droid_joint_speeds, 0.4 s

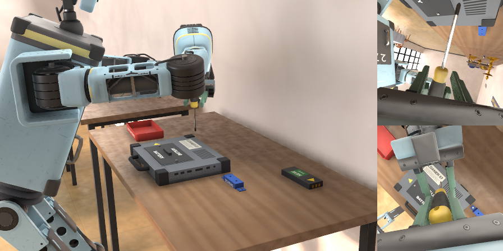R joints 114 14 -76 94 -89 86 13, 475 50 256, 6 30 -95, 93 -37 -6, 33. L joints 97 39 -79 87 -34 69 102, 475 56 220, -38 -86 -34, 92 -39 -6, 46. Torso joints 433. Base. Camera 173 -1448 584, 18 94 -28, 98 -20 -5

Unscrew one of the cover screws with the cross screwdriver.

[0.00, 0.00, 0.00, 0.00, 0.00, 0.00, 0.00, 1.00, 0.02, 0.04, 0.02, -0.06, 0.03, 0.10, -0.02, 0.59, 0.000, 0.000, 0.000, 0.000]
